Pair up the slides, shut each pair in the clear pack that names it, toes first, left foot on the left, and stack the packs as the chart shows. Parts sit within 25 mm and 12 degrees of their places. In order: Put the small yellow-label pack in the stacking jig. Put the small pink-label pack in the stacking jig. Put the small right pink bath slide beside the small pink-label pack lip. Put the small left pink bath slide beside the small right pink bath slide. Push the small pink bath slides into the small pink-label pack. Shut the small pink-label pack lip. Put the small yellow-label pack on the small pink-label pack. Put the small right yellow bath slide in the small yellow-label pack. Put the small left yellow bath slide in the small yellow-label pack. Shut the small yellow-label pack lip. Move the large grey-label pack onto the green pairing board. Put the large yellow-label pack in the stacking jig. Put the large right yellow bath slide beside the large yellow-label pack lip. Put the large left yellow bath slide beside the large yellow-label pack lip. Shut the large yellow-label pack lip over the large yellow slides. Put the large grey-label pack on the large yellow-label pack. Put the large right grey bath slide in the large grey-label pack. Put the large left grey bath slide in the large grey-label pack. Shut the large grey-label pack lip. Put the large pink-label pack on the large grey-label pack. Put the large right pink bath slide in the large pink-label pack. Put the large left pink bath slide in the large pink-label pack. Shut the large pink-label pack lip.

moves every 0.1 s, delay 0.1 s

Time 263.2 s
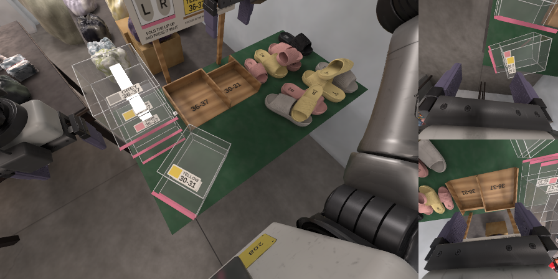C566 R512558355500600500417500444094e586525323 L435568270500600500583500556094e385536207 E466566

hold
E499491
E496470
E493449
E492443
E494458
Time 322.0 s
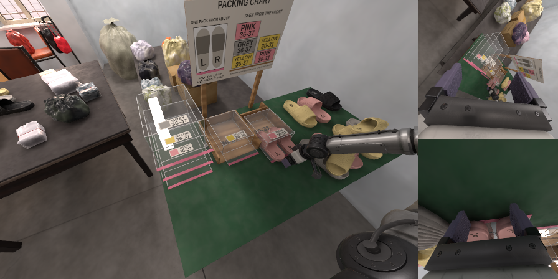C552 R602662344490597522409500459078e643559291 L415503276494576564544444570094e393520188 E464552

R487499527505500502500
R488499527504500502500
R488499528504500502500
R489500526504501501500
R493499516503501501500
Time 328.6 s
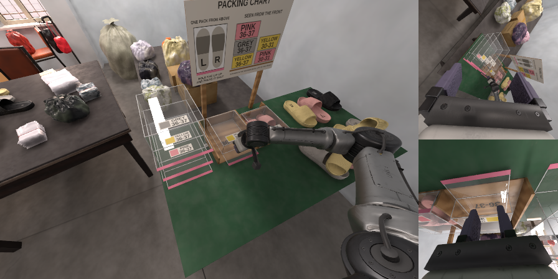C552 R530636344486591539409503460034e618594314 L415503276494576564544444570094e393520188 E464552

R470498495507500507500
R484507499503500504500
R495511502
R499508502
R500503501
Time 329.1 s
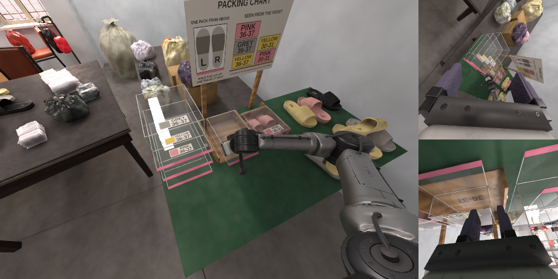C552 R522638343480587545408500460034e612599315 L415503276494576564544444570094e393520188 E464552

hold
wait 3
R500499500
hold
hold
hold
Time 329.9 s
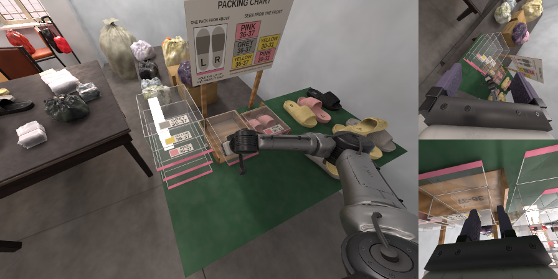C552 R522638344480587545408500460034e612599315 L415503276494576564544444570094e393520188 E464552

R499504502501500500500
R498510504
R497518506
R496524509
R495525510
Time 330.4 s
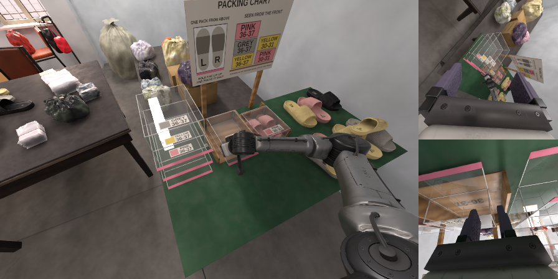C552 R521646346480587546408500460034e611603315 L415503276494576564544444570094e393520188 E464552

R495523511
R495520510
R495519509
R496518510
R496517509
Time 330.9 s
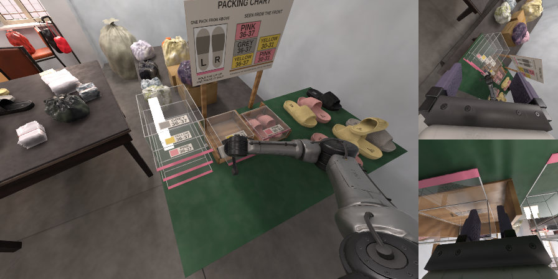C552 R518657352480587546408500460034e607608315 L415503276494576564544444570094e393520188 E464552

R498510505
hold
R500500500
R500500500500500501466
hold
hold
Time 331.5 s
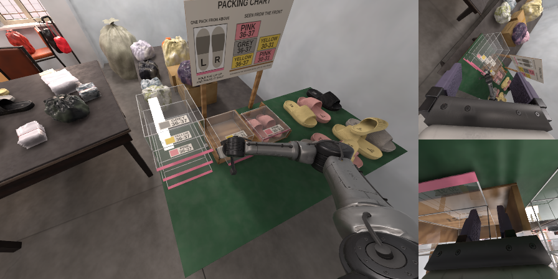C552 R517660353480586546408500460034e606610315 L415503276494576564545444570094e393520188 E464552

hold
hold
hold
hold
hold
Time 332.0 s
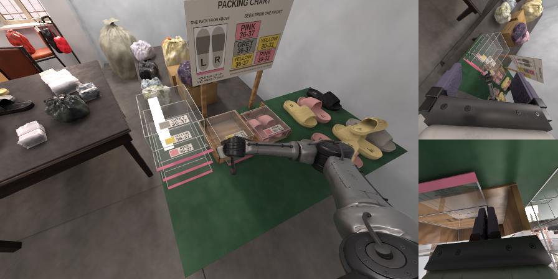C552 R517660353479586546408500460002e606610315 L415503276494576564544444570094e393520188 E464552

hold
hold
R500487501
R500473501500500499500e502487506
R501462501e502483507
R502457500501499499500e503484505
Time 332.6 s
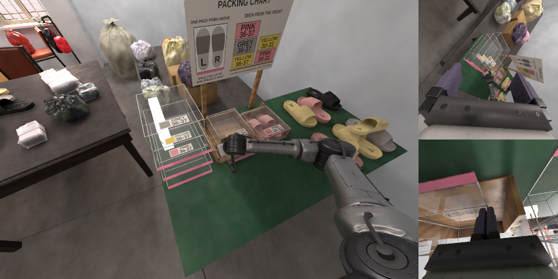C552 R517652353480587546408500460002e607605316 L415503276494576564544444570094e393520188 E464552

R506454494503497497500e506481504
R512455488506496494500e510478503
R524457488507496492500
R535462490506496491500
R545469494504498492500
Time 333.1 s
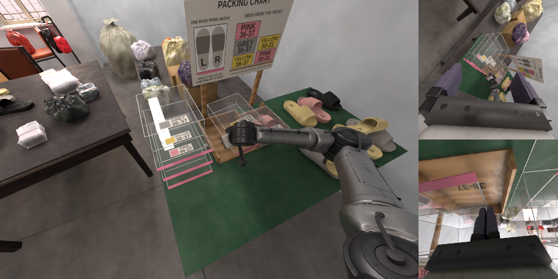C552 R523630349484585551411510456002e612596317 L415503276494576564545444570094e393520188 E464552

R551476497502500494500
R553484500501501497500
R554492502499503499500
R554501504497504502500
R552508507496503505500
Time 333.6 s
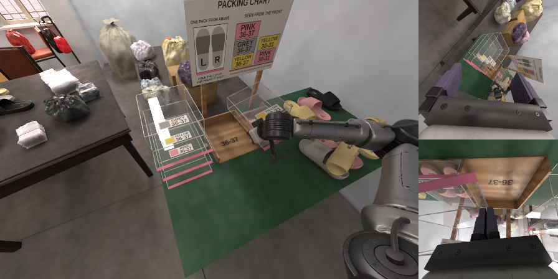C552 R550619348491584553412519456002e633576304 L415503276494576564544444570094e393520188 E464552

R544517510495502508500
R535523512495502510500
R523521511497502508500
R512514507498501505500
R505507504
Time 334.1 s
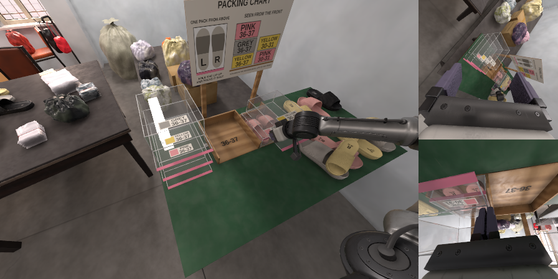C552 R571628353482586547409503459002e644559289 L415503276494576564544444570094e393520188 E464552

R501502501500500501500
R500500500
hold
R500501501
R499509504
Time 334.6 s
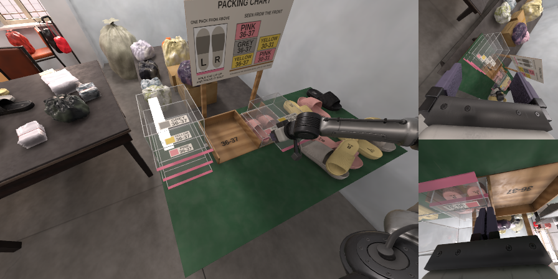C552 R573630354480586546409500459002e644559289 L415503276494576564544444570094e393520188 E464552

R498518507500499500500
R498520507
R499518504
R500514502
R500510501500500500522
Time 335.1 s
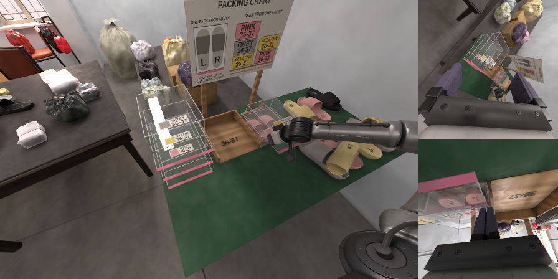C552 R572638357479587545409500458002e642563293 L415503276494576564544444570094e393520188 E464552

R500505500
R500502500
hold
hold
hold
hold
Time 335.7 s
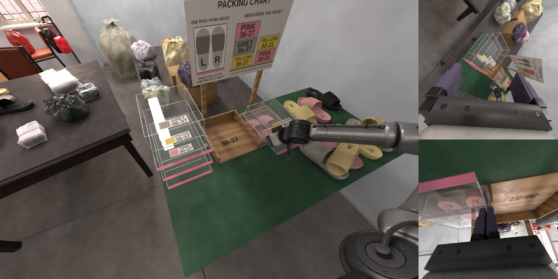C552 R572641357479586546409500458002e642564294 L415503276494576564545444570094e393520188 E464552

hold
hold
hold
hold
hold
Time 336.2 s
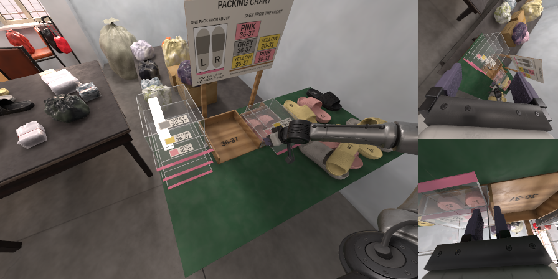C552 R572641357479587545409500458024e642564294 L415503276494576564544444570094e393520188 E464552

R503487493
R506475487
R508471484e509480481
R509473484499498499537e509481480
R514480483497492497500
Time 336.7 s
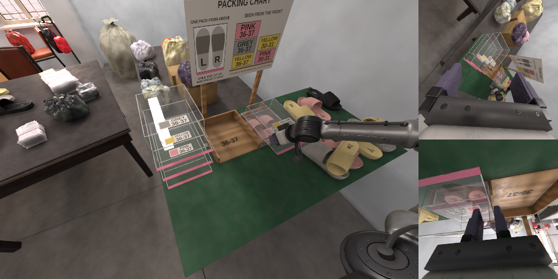C552 R575629350479587545410500457024e645556286 L415503276494576564545444570094e393520188 E464552

R522489481495484495540
R530496479493477493540
R537500478491473491540
R542501479492471490540e502480479
R546501482493471489540e505488478
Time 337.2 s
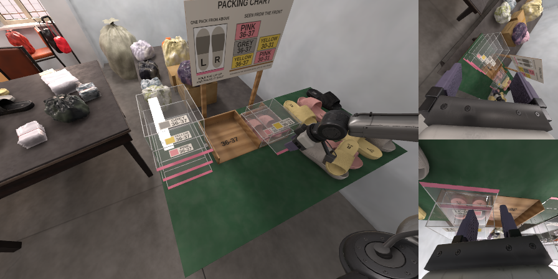C552 R593626339478595524436504424053e647541274 L415503276494576565544444570094e393520188 E464552

R550500484494471488500
R552499487495470487500
R554497491497470487500
R556496495499470487500
R557495499500471486500
